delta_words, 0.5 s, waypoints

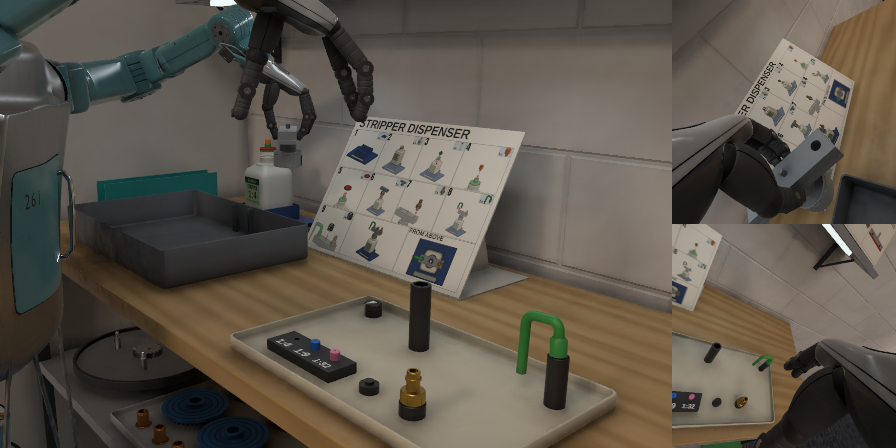R -36 47 694, 0 100 0, 100 0 10, 96, tips 15 -12 123, 21 106 124, 4 106 125. L -91 137 1319, 0 100 0, -100 0 -5, 28, tips 15 -25 124, 24 -69 125, 6 -69 125. Base. Camera 381, 0 23 97, 100 -1 0

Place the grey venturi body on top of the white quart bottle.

R right 0 L left 31 up 23 away 130 tipaway 1 ccw 29 close 15t503476493i499511497m499513495 B500500500
